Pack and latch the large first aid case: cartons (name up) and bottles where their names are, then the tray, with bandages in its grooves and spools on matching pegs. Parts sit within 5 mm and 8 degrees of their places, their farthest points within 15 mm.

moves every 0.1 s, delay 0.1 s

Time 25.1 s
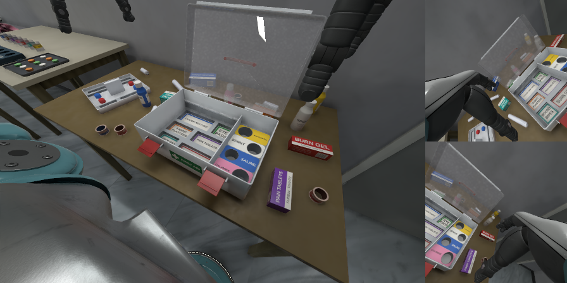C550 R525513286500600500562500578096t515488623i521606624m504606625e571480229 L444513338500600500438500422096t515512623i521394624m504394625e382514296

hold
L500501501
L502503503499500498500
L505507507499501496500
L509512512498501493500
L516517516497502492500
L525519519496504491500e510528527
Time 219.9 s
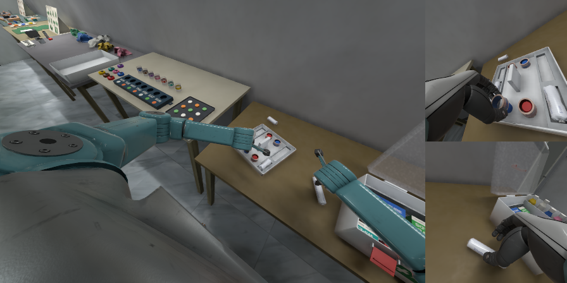C550 R608632305506595530598500479040t516519624i521575626m504575625e599578226 L540631353513599508467512406030t515475624i521430625m504430625e453578331

L500501502t500490498i500508498
hold
hold
R500507501500501500500 L501506500500501499500
R500515501 L502511500
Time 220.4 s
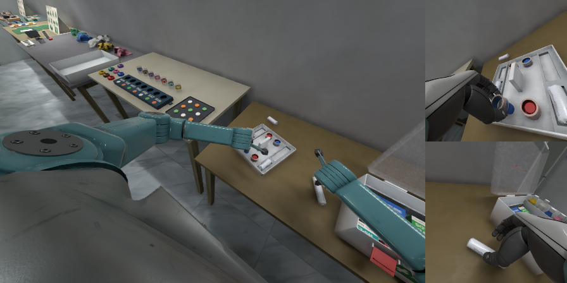C550 R608632305506595530598500479040t516519624i521575626m504575625e599578226 L540632355513599509468513406030t515475624i521431625m504430625e452579331

R500517501500501500500 L501513500500500499500
R500515500 L501511500
R500514500 L502508501498500503500
R500512500 L503506503495500506500
R500507500 L504506503494500508500
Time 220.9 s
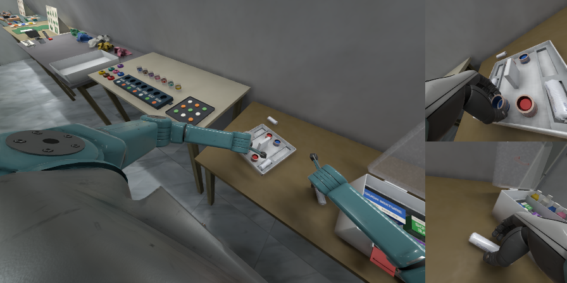C550 R608640305507595530598500478040t516519624i521575626m504575625e596581227 L541638355513599508467511406030t514475624i521431625m504430625e454581330

L504508502494500509500
L502506501
L500502500499500502500
hold
hold
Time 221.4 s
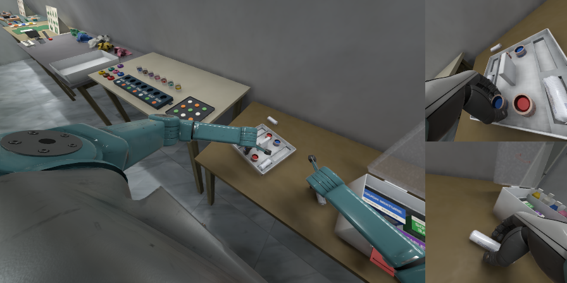C550 R608642305507595530598500478040t516519624i521575626m504575625e595582227 L542641356502600500467501406030t514475624i521431625m504430625e459580330

Rt500503500i500496500m500498500 Lt501492499i500506499m501502500
Rt500508500i500491500m500492500 Lt500497500i500502500m500501500
Rt500505500i500494500m500494500 Lt500501500i500499500m500499500
Rt500503499i500498499m500499500 Li500499500m500499500
Rt499500500i500497500m500499500 Lt500502500i500498500m500498500
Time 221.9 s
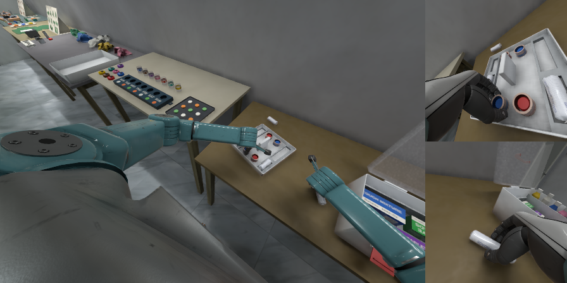C550 R608642305507595530598500478028t516525624i521568626m504569625e595582227 L541641356502600500467501406033t514477625i522430626m504430625e459580330

Rt499503500i500495500m500495500 Lt500502500i500498500m500497500
Rm500495500 Lt500503500i500497500m500497500
Rt500504500m500495500
Rt500499500m500501500 Lt501502500
Rt500502500i500497500m500499500 Lm500499500
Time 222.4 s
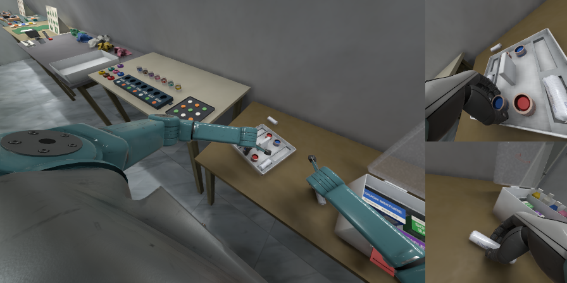C550 R608642305507595530598500478020t515528624i521563625m504564625e595582227 L541641356502600500467501406039t514480624i522426626m504426625e459580330

R500499500 L500499500i499499500
R500492500500499500500 L500491500
R499484501500497500500t500503499i500498499m500498499 L500481501500501500500e498490507
R495479502500493500500i500498499e511489497 L498473502500504500500
R492478503499488500500m500498500 L495469505500508501500
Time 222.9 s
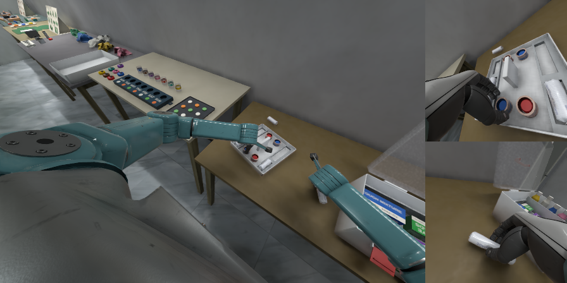C550 R608637306506595530598500481017t515530624i521560625m504563625e596581226 L541635356502600500465501406041t515481624i521425626m504425625e459578331

R489478504499485500500 L491464509499513501500
R487479505499483500500 L488462513499516500500
R484481505499482500500 L485464517500517500500
R482484505498482500500 L483469520500518501500
R481487505498482500500t500502500 L480477525500518501500
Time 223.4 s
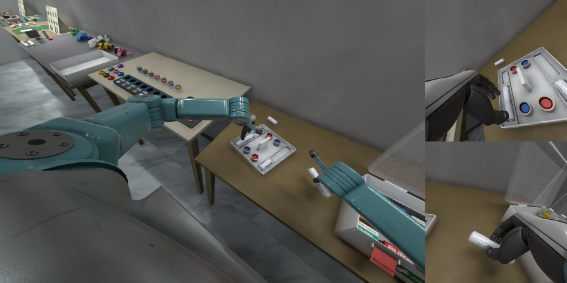C550 R600627308497596529599500510015t515530624i521560625m504562625e602576223 L535617362501600500442500418041t515481624i521425626m504425625e448567337

R480489505499482500500 L477486529500518500500
R479490504499482500500e506492499 L475498530500517500500e476485501
R478490503499482500500i500498500e505491500 L475508529500516500500
R481487502499484499500 L479514523501512500500
R485483502499486499500 L485515516501509500500
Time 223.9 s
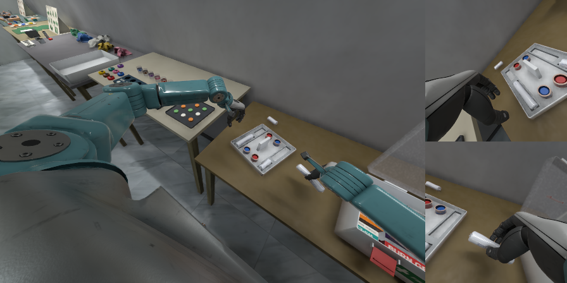C550 R589621310489596524591499542015t515531624i521559625m504562625e605572222 L523614377500600499420500440041t515481624i521425626m504425625e436559339

R490483502499489500500t500501500i500499500 L492510508
R494487501500492500500
R497493500500496500500
Rt500501500
hold
